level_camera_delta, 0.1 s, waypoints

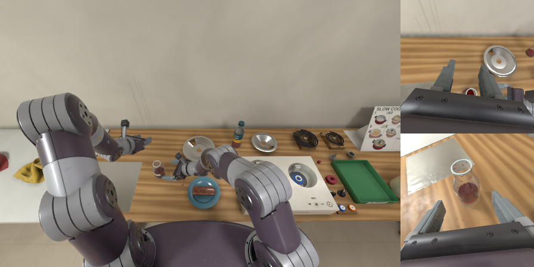R -168 796 434, -79 55 26, 31 1 95, 94. L -271 602 494, 18 63 75, 97 1 -24, 48. Base. Head 0 49. Camera 894, 0 75 66, 100 0 0

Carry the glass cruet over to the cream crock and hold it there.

R450549517503500508500 L500500500500501500500 B500500500 E497500
